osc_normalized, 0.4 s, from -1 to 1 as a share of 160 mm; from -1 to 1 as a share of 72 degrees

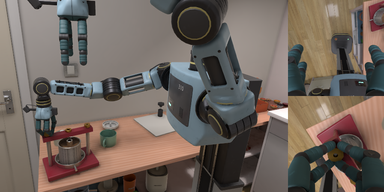R 623 -261 1008, -1 0 -100, -23 -97 1, 2, tips 20 -8 128, 19 10 129, -19 5 127, -19 -10 128. L 456 123 1415, 0 0 -100, 0 -100 0, 112, tips 19 66 131, 19 -66 131, -19 -66 131, -19 66 131. Base. Camera 423 655 1490, -25 -91 -32, -97 24 5

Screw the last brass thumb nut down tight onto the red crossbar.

[0.001, 0.002, -0.002, -0.001, 0.001, 0.198, 0.62, -0.003, 0.010, -0.001, 0.000, -0.010, -0.004, 0.000, -0.003, -0.001, 0.000, 0.008, -0.002, 0.000, 0.000, 0.000, 0.000, 0.000, 0.000, -1.00, 0.000, 0.000, 0.000, 0.000, 0.000, 0.000, 0.000, 0.000, 0.000, 0.000, 0.000, 0.000, 0.000, 0.000, 0.000]
